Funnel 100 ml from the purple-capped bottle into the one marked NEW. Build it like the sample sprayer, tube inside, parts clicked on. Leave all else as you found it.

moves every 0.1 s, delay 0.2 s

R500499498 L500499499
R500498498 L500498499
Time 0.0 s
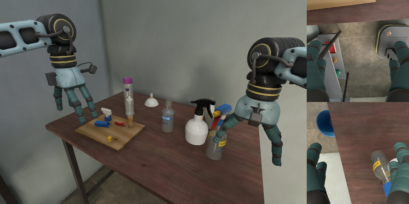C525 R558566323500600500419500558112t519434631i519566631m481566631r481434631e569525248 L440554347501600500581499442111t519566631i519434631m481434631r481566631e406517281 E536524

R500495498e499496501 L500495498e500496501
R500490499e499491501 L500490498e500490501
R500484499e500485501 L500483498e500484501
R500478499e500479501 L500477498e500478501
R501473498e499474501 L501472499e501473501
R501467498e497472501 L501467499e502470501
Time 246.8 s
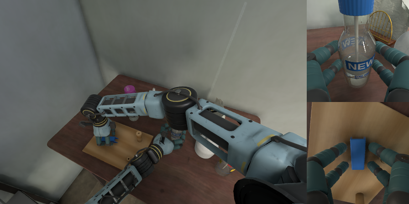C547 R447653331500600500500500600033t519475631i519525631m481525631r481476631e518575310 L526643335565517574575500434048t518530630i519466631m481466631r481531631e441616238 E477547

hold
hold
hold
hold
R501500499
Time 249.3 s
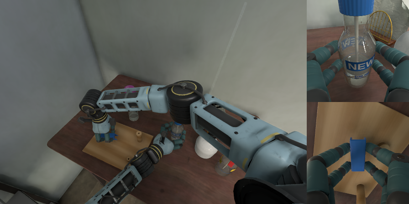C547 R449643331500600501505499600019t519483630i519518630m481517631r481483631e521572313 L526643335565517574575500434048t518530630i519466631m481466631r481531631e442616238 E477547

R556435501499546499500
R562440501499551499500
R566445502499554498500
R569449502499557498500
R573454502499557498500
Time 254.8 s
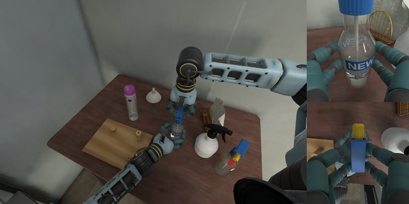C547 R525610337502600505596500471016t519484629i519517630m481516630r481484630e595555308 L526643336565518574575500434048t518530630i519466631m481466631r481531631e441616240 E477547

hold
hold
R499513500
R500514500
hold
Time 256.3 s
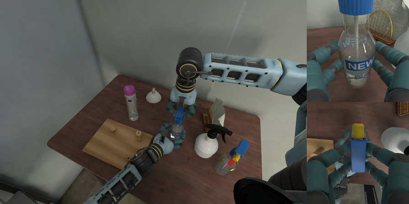C547 R525611337502600504596499471018t518484630i519517630m481517630r481484630e595555308 L526643336565518574575500434048t518530630i519466631m481466631r481531631e441616239 E477547

R499496498t500509497i500485495m500485494r500515495
Rt500509497i500486495m500485495r500514495
Rt500508497i500487495m500486495
Ri500487496r500514495
Rm500487495r500513495
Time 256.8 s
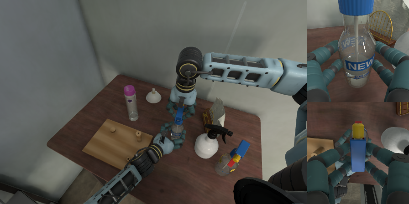C547 R524610336502600504596499471019t518483630i519518630m481518631r481483631e595555308 L526643336565518574575500434048t518530630i519466631m481466631r481531631e441616238 E477547

Rt500508498
hold
R500498499t500504499i500494498m500493498r500507498 Lt500482495i500530491m500530491r500472491
R500499499t500500499i500500499m500500501r500501500 Lt500499500i500501500m500501500r500499500
R500500499t500498500i500502500m500502500r500498500 Lt500502500i500498500m500498500r500502500
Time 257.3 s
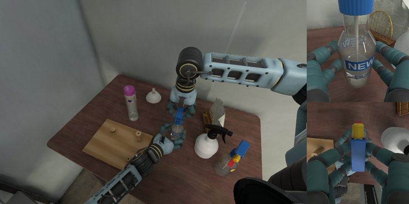C547 R524610336502600504596499471019t518483631i519518631m481518631r481483631e595554308 L526643336565518574575500434049t518531630i519465631m481466631r481531631e441616238 E477547

Rt500496500i500504500m500504500r500496500 Lt500503500i500497500m500497500r500503500
Rt500494500i500505500m500506499r500494500 Lt500510500i500492500m500492500r500510500
Rr500494500 Lt500515501i500488500m500488500r500514500
Rt500497500m500503500r500496500 Lt500511501i500491500m500492500r500511500
Lt500505501i500497500m500497500r500505500
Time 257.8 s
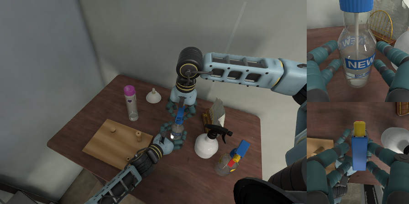C547 R524610336502600504596499471029t518478630i519523631m481523631r481478631e595554308 L525643335565517574575500434064t518539630i519459631m481459631r481539631e441616238 E477547

R499498499t500499501 L498499497
R499487499 L490497488t500499500
R499473499 L479493476i500501500
R499453498 L464486460
R499440498 L455478449e440501462
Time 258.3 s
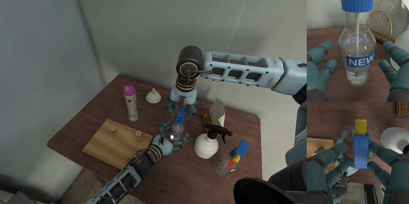C547 R524609336502600504596499471034t518475631i519525631m481525631r481475631e595554307 L524643334565517574575500434077t518546631i519453631m481453631r481546631e440616237 E477547

R499440498 L460469454
R500448498 L472463466
R500466499 L486470482
L494482492
R500494499
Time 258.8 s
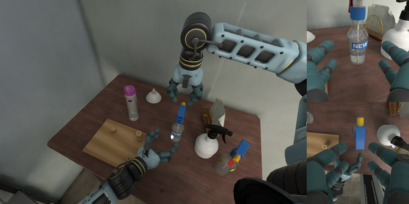C547 R525588336502600505596500471034t518475631i519525631m481525631r481475631e594549309 L511633319565517574575500434076t518546631i519453631m481453631r481546631e421617226 E477547

hold
hold
hold
hold
hold
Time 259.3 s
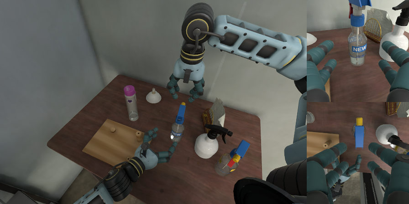C547 R525585336502600504596499471034t518475631i519525631m481525631r481475631e593548309 L509630317565517574575500434076t518546631i519453631m481453631r481546631e417615225 E477547

hold
hold
hold
hold
hold
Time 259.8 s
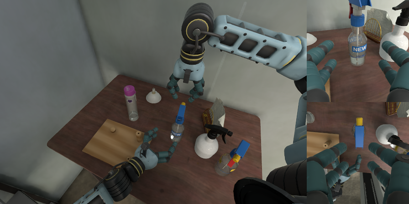C547 R525586336502600504596499471034t518475631i519525631m481525631r481475631e593548309 L509630317565517574575500434076t518546631i519453631m481453631r481546631e417615225 E477547

hold
hold
hold
hold
hold
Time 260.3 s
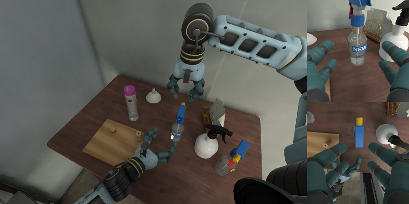C547 R525586336502600504596499471034t518475631i519525631m481525631r481475631e593548309 L509630317565517574575500434076t518546631i519453631m481453631r481546631e417615225 E477547

hold
hold
hold
hold
hold
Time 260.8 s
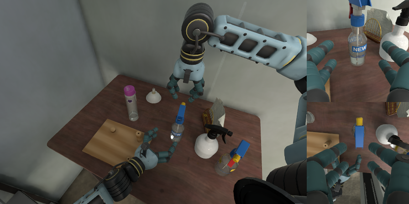C547 R525586336502600504596499471034t518475631i519525631m481525631r481475631e593548309 L509630317565517574575500434076t518546631i519453631m481453631r481546631e417615225 E477547

done
